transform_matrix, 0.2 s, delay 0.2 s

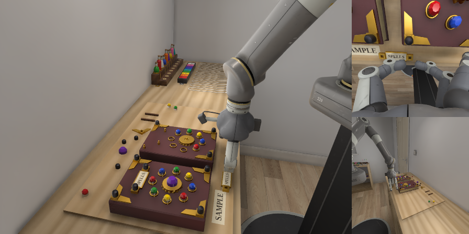R 402 -54 44, 0 0 -100, -46 -89 0, 20, tips 0 -23 158, 30 125 157, 0 21 160, -30 124 157. Base. Camera 707 467 502, -22 -85 -47, -97 24 3
matrix: 0.888 -0.459 -0.001 0.402 -0.459 -0.888 -0.001 -0.054 -0.001 0.001 -1.000 0.044; gripper: 0.020; thumb: 0.000 -0.023 0.158; index: 0.030 0.125 0.157; middle: 0.000 0.021 0.160; ring: -0.030 0.124 0.157
base: 0.000 0.000 0.000

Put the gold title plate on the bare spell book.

matrix: 0.887 -0.463 0.000 0.403 -0.463 -0.887 -0.002 -0.053 0.001 0.002 -1.000 0.028; middle: 0.000 0.021 0.161; ring: -0.030 0.124 0.158
